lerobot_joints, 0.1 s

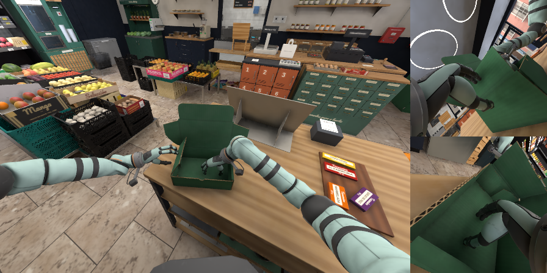R joints 41 29 -34 93 91 -87 -9, 470 -62 875, 0 1 -100, 21 98 1, 55, tips 12 5 105, 18 73 106, 3 73 105. L joints 71 59 -101 86 30 59 14, 502 111 958, 23 -79 -57, -16 55 -82, 54, tips 13 -6 105, 18 -71 106, 4 -73 105. Torso joints 282. Base. Camera 122 -3 1417, 74 -5 -67, -6 -100 1
{"right_j1.pos": 40.7, "right_j2.pos": 28.8, "right_j3.pos": -33.6, "right_j4.pos": 93.0, "right_j5.pos": 90.6, "right_j6.pos": -87.0, "right_j7.pos": -8.7, "right_grip.pos": 68, "right_thumb_x.pos": 12.4, "right_thumb_y.pos": 5.5, "right_thumb_z.pos": 104.6, "right_index_x.pos": 17.9, "right_index_y.pos": 72.9, "right_index_z.pos": 105.9, "right_middle_x.pos": 3.4, "right_middle_y.pos": 72.6, "right_middle_z.pos": 105.3, "left_j1.pos": 71.0, "left_j2.pos": 59.4, "left_j3.pos": -101.0, "left_j4.pos": 86.3, "left_j5.pos": 30.3, "left_j6.pos": 58.5, "left_j7.pos": 14.1, "left_grip.pos": 66, "left_thumb_x.pos": 12.9, "left_thumb_y.pos": -6.0, "left_thumb_z.pos": 104.8, "left_index_x.pos": 17.7, "left_index_y.pos": -71.5, "left_index_z.pos": 105.5, "left_middle_x.pos": 3.5, "left_middle_y.pos": -72.9, "left_middle_z.pos": 105.2, "t1.pos": 282.4, "forward.pos": 0.0, "left.pos": 0.0, "turn_left.pos": 0.0}

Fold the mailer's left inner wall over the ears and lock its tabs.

{"right_j1.pos": 40.5, "right_j2.pos": 28.4, "right_j3.pos": -33.9, "right_j4.pos": 92.1, "right_j5.pos": 90.1, "right_j6.pos": -86.8, "right_j7.pos": -9.5, "right_grip.pos": 69, "right_thumb_x.pos": 12.5, "right_thumb_y.pos": 6.0, "right_thumb_z.pos": 105.1, "right_index_x.pos": 18.8, "right_index_y.pos": 73.9, "right_index_z.pos": 106.1, "right_middle_x.pos": 3.4, "right_middle_y.pos": 75.4, "right_middle_z.pos": 106.8, "left_j1.pos": 75.5, "left_j2.pos": 59.5, "left_j3.pos": -103.0, "left_j4.pos": 89.6, "left_j5.pos": 32.5, "left_j6.pos": 49.9, "left_j7.pos": 18.4, "left_grip.pos": 69, "left_thumb_x.pos": 13.0, "left_thumb_y.pos": -5.8, "left_thumb_z.pos": 104.8, "left_index_x.pos": 17.8, "left_index_y.pos": -74.4, "left_index_z.pos": 104.5, "left_middle_x.pos": 3.6, "left_middle_y.pos": -73.1, "left_middle_z.pos": 105.2, "t1.pos": 281.9, "forward.pos": 0.0, "left.pos": -0.1, "turn_left.pos": 0.0}
